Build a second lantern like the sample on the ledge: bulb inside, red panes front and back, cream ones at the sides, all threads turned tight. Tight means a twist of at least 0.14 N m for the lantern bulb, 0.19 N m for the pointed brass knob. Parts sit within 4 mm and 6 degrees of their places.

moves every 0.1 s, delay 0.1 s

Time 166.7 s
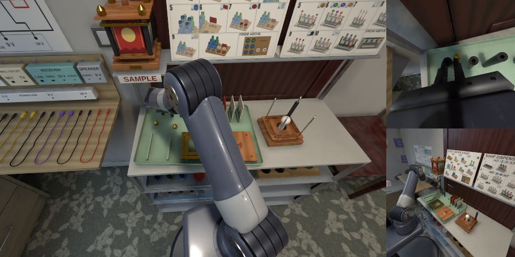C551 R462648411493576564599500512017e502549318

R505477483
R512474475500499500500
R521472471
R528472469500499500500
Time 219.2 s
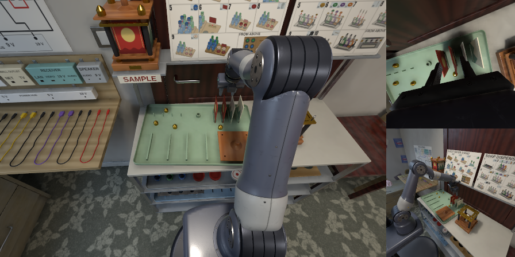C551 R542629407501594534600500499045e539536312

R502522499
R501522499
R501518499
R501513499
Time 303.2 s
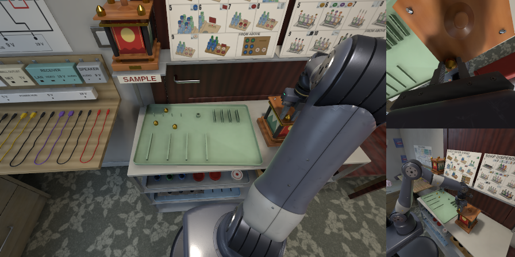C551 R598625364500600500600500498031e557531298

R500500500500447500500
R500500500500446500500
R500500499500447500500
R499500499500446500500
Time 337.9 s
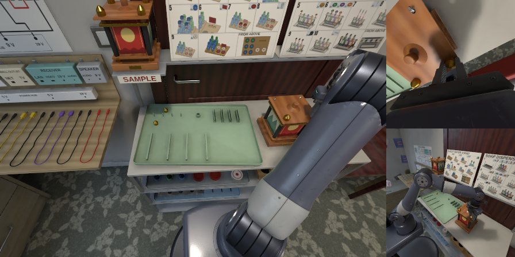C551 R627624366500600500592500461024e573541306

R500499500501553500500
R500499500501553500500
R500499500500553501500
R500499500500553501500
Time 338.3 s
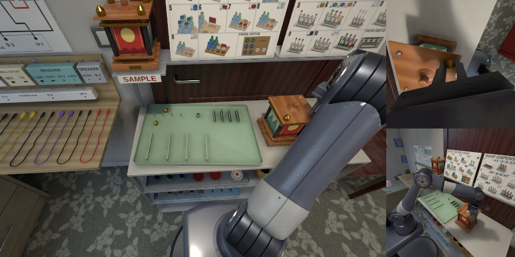C551 R627624366500600500537500407024e574541306

R500499500501553500500
R500499500501552500500
R500499500500553500500
R500499500500553500500
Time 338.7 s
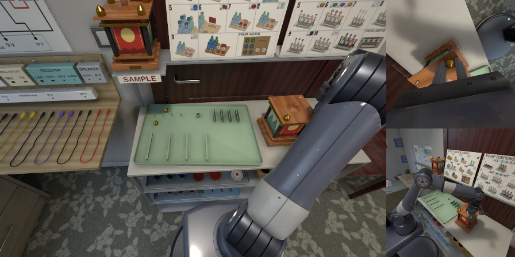C551 R627624366499600500460500408024e574541306

R500499500500553500500
R500499500500553500500
R500499500500553500500
R500499500500552500500
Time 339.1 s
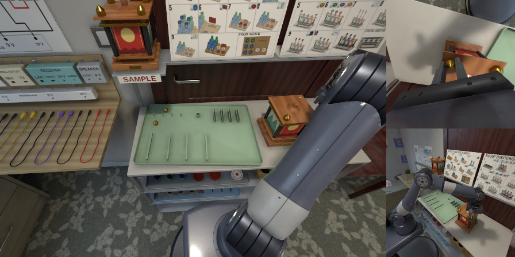C551 R627625366500600500406500465024e573541306

R500499500500553500500
R500499500500553500500
R500499500500549500500
R500499500500531500500
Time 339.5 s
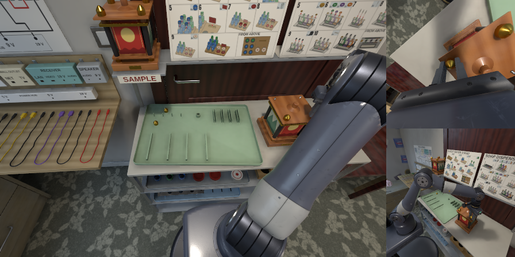C551 R627625366500600500408500539024e574541306

hold
R500499500501502500500
hold
hold
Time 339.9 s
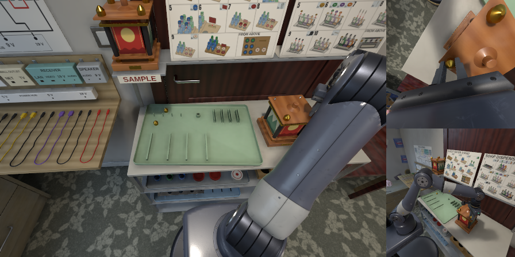C551 R627625366500600500413500549024e573541306

R500499500500499500510
R500499500500499500507
hold
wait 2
R499500499
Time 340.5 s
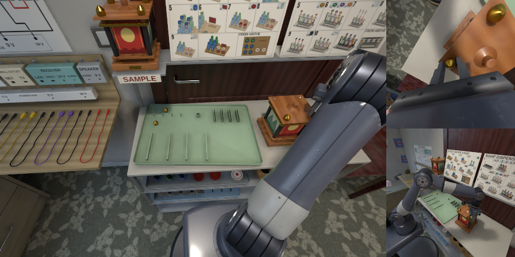C551 R627624367500600500413500549031e573541306

R499500499500497500500
R499500499500478500500
R500499499500458500500
R500499499500449500500
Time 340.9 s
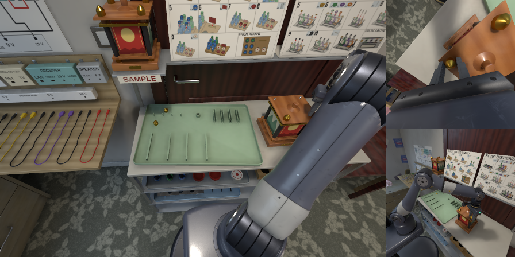C551 R627625366500600500402500519031e573541306

R500499499500447500500
R499500499500447500500
R499500499500447500500
R499499500500448500500
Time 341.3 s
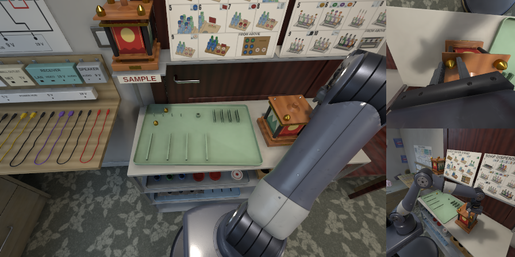C551 R627625366500600500418500443031e573541306

R500499500501447500500
R500500499501447500500
R500499499500448499500
R500499499500448499500
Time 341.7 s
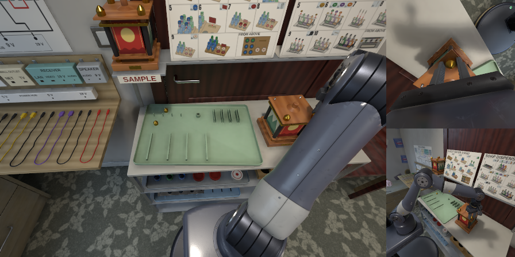C551 R627625366500600500482500402031e573541306

R499499499500447500500
R499500499500447500500
R500500500500447500500
R500499500500447500500
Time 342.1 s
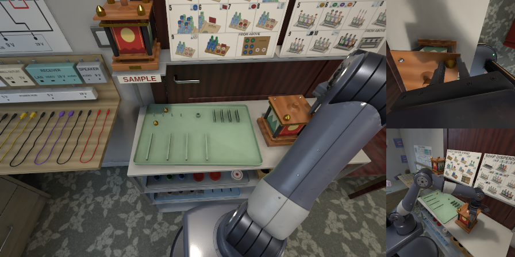C551 R627625366500600500558501419031e574541306

R500499499500447499500
R499499499500447499500
R499500499500447500500
R500500499500448500500
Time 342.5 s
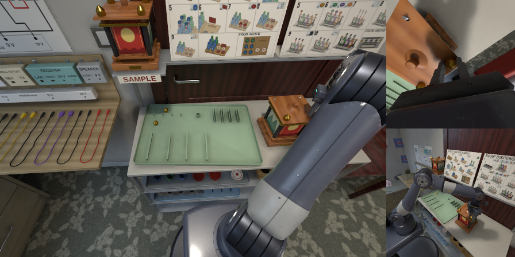C551 R627625366500600500599500484031e573541306

R500499499500447500500
R499499500500447499500
R499500500500447499500
R500499499500448500500
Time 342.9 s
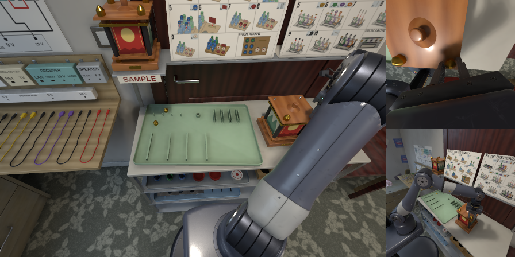C551 R627625366500600500581500559031e573541306

R500499499500447500500
R500500499500447500500
R499500499500447500500
R500499500500447499500
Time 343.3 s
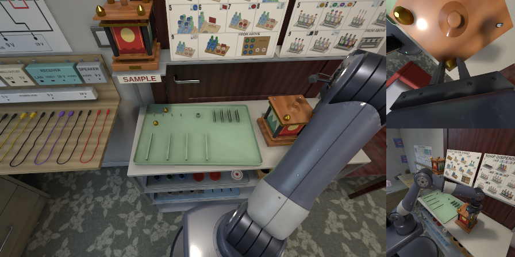C551 R627625366499600500514500599031e574541306

R500499500501450499500
R499499499500469500500
R499499499500489500500
hold
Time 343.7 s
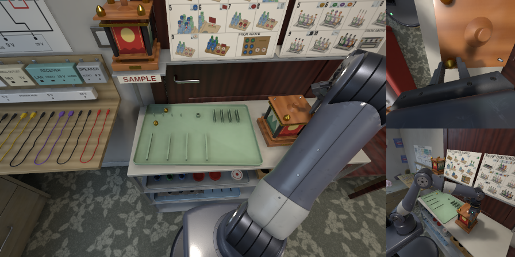C551 R627625366500600500467500594031e573541306

hold
R500500499500501500487
hold
R500500499500500500500
hold
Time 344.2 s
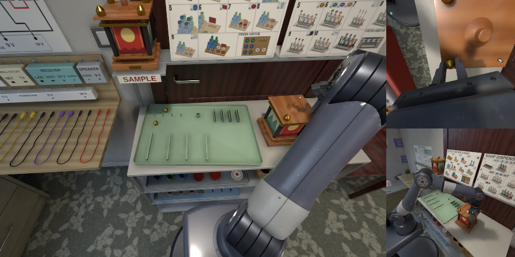C551 R627625366500600500468500595024e573541306

R500499500500504500500
R500499500500522500494
R500499500500541500500
R500499500500551500500
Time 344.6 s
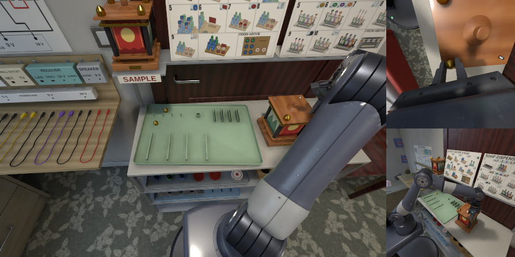C551 R627625366500600500489500599023e573541306

R500499500500553500500
R500499500500553500500
R500499500500553500500
R500499500500554500500
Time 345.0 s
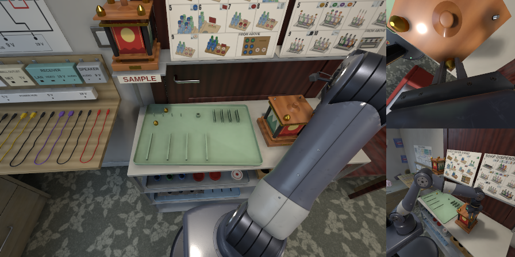C551 R627625366500600500562500578023e573541306

R500499500501554500500
R500499500501553500500
R500499500500553500500
R500499500500553500500
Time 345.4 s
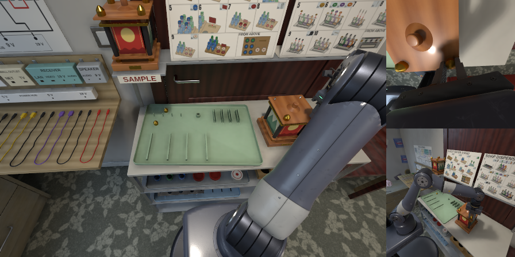C551 R627625366500600500600500510023e573541306

R500499500501553500500
R500499500501553500500
R500499500501553500500
R500499500500553501500
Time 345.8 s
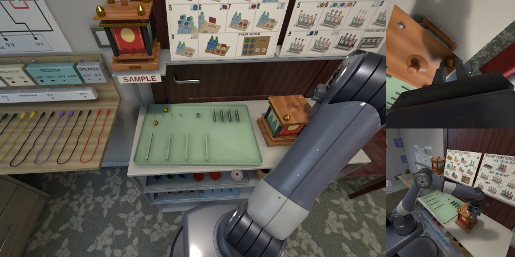C551 R627625366500600500576500435023e573541306

R500499500500552501500
R500499500501553500500
R500499500501553500500
R500499500500553500500
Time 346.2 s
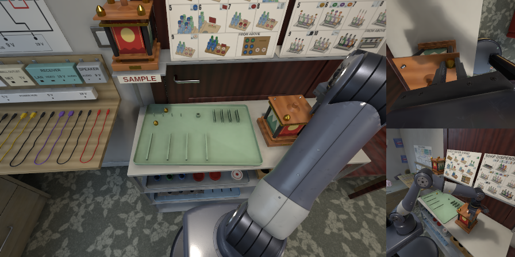C551 R627625366500600500508500400023e574541306

R500499500500553500500
R500499500500553500500
R500499500500553500500
R500499500500553500500
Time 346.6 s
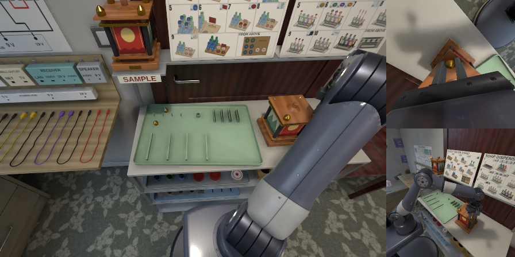C551 R627625366500600500434500425023e574541306

R500499500500553500500
R500499500500553500500
R500499500500552500500
R500499500500552500500
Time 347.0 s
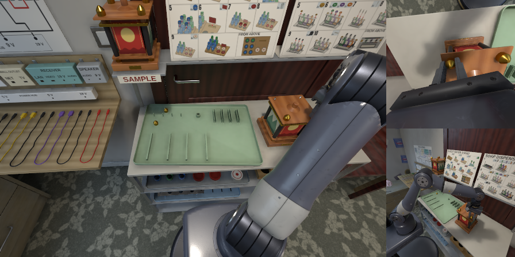C551 R627625366500600500400500493023e574541306

R500499500500550500500
R500499500500532500500
hold
hold
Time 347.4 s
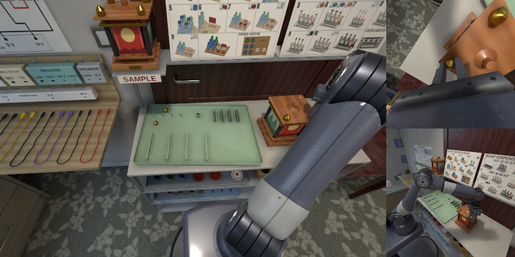C551 R627625366500600500413500549023e574541306

hold
R500499500501500500510
R500499500501500500508
hold
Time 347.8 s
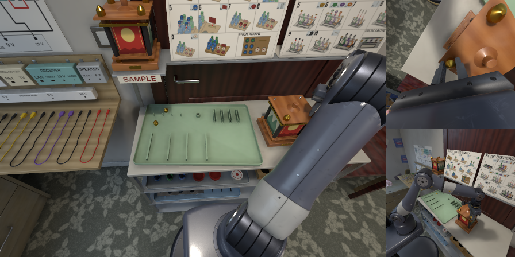C551 R627625367500600501413499549031e573541306

R499500499
R499500499500488500500
R499500499500467500500
R500499499500452500500
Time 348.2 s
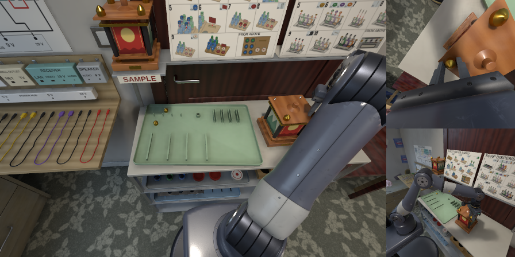C551 R627625366500600501404499529031e573541306

R500499499500447499500
R500499499500447499500
R499500499500447500500
R499500499500447500500
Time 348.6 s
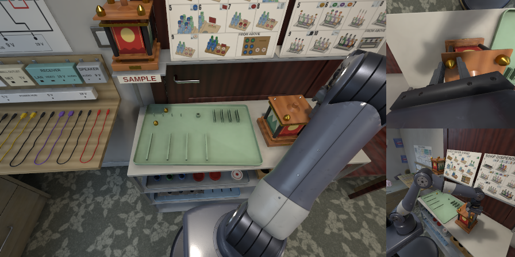C551 R627625366500600500413500451031e573541306

R500499499500448500500
R500499500500448500500
R500500500500447500500
R499500499500446499500
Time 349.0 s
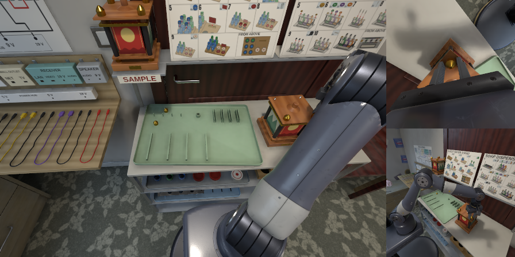C551 R627625366499600500473500404031e574541306

R499499499500448499500
R499499499500447500500
R500499500500447500500
R500499500500447500500
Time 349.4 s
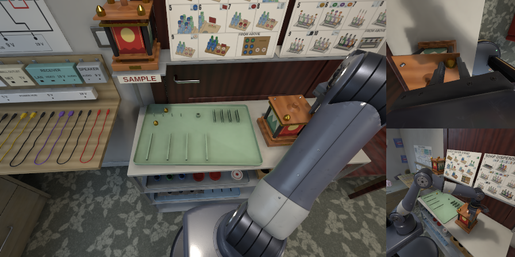C551 R627625366500600500550500413031e573541306

R500500499500447500500
R500500499500447500500
R500499499500447500500
R499499499500448499500
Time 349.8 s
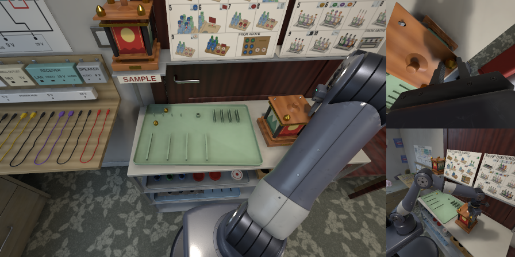C551 R627625366499600500597501475031e574541306

R499499499500448499500
R499499500500447500500
R500500500500447500500
R500500499500447500500
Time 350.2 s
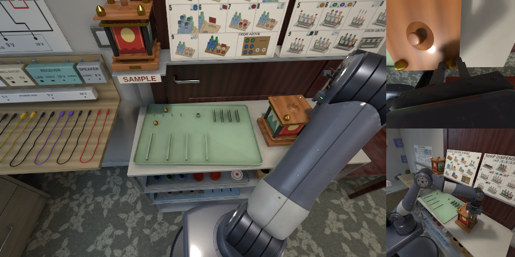C551 R627625366500600500586500551031e574541306

R500499499500447500500
R500499499500447500500
R499499499500447499500
R499499499501448499500
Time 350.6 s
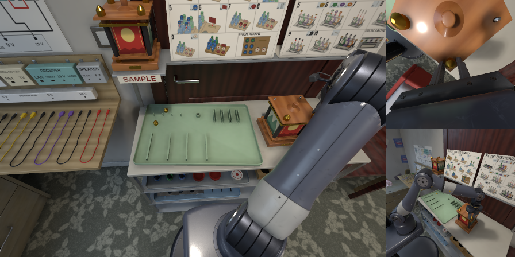C551 R627625366500600500524500597031e573541306

R499499500501447500500
R500500500500458500500
R500500499500480500500
hold
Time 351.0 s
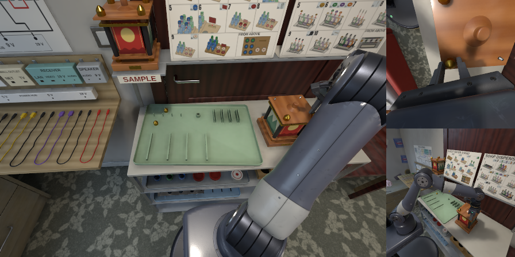C551 R627625366500600500467500595031e573541306

hold
hold
R500499500500500500487
hold
hold
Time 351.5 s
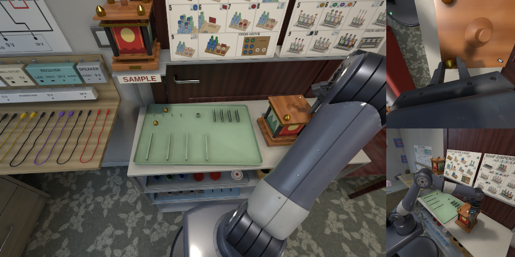C551 R627625366499600500467499594024e574541306

hold
R499500499500512500500
R499500499500533500494
R499500500500548500500
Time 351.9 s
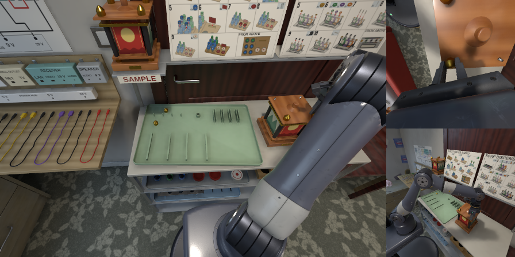C551 R627625366500600500481499598023e573541306

R499500500500552500500
R499500500500553500500
R499500500500552500500
R499500500500553501500
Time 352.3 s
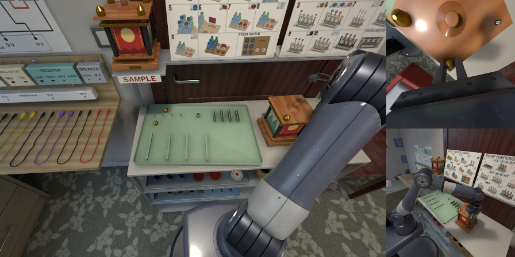C551 R627625366500600500555500584023e573541306

R499500500500553501500
R499500500500552501500
R499500500500553500500
R500500500500553501500
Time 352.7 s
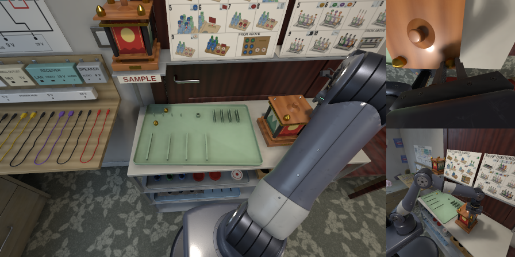C551 R627625366500600500598500520023e573541306

R500500500500553501500
R500500500500553500500
R500500500500554500500
R500500500501553500500
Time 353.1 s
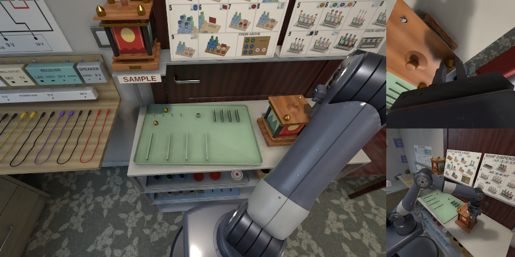C551 R627625366500600500583500444023e574541306

R500500500501553500500
R500500500500553500500
R500500500500553500500
R500500500500553500500
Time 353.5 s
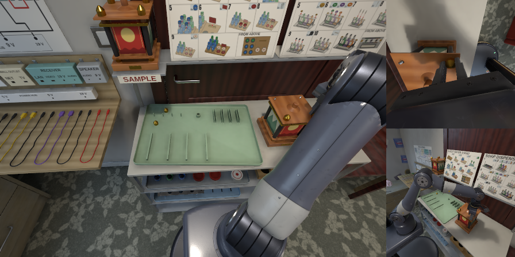C551 R627625366500600500518500402023e573541306

R500500500500553500500
R500500500500553500500
R500500500500553500500
R500500500500553500500
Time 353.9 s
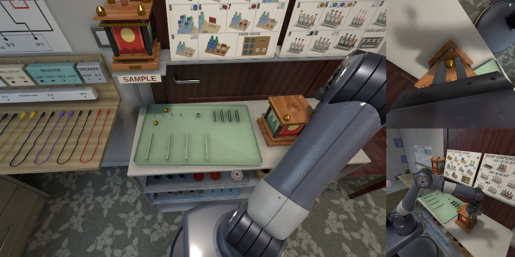C551 R627625366500600500442500418023e573541306

R500500499501553500500
R500500499501553500500
R500500499500553500500
R500500499500552501500
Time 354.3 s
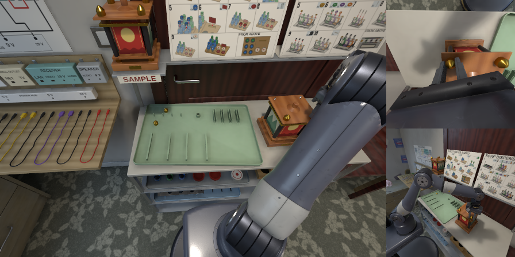C551 R627625366500600501401500484023e573541306

R500500499500553501500
R500500499500541500500
R500500499500520500500
hold
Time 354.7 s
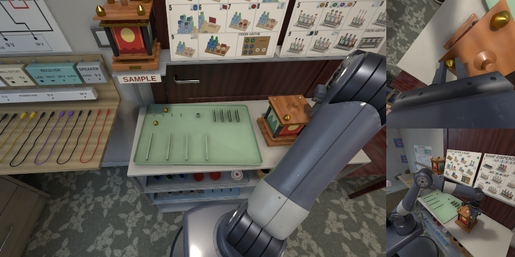C551 R627625366500600501412500547023e573541306

hold
R500500499500500500510
R500500499500500500508
hold
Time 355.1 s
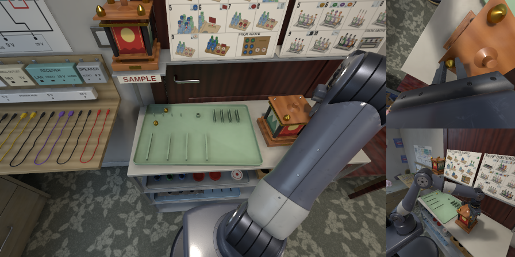C551 R627625366500600500413500549029e574541306

R499499500
R499499500500496500500
R499499500500478500500
R500499499500458500500
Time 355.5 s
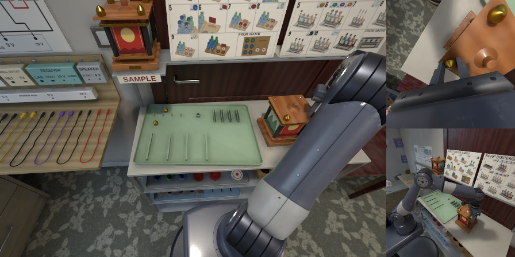C551 R627625366500600500410500543031e574541306

R500499499500449500500
R500500499500448500500
R499500500500447499500
R499499500500447499500
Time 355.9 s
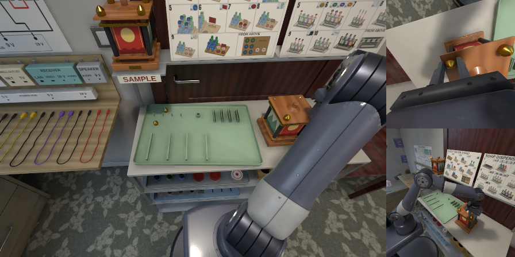C551 R627625366500600500405500470031e573541306

R499499499500448500500
R500499499500447500500
R500499499500447500500
R500499499500447500500
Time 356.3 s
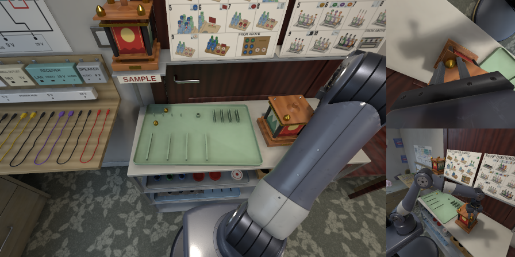C551 R627625366500600500455500411031e573541306

R500500499500447500500
R499500500500447500500
R499500500500447500500
R500499499500447500500
